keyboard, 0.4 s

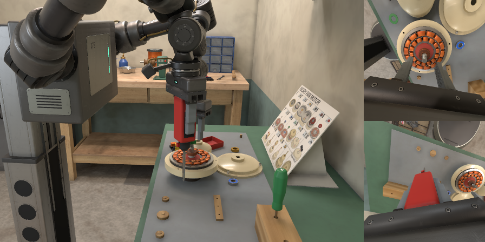R 10 245 697, 0 100 0, -47 0 88, 42. L 40 366 957, 0 100 0, 85 0 -53, 50. Base. Camera 539, 1 32 95, 100 -2 0

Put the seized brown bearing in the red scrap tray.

R> x12 L> d1 f44
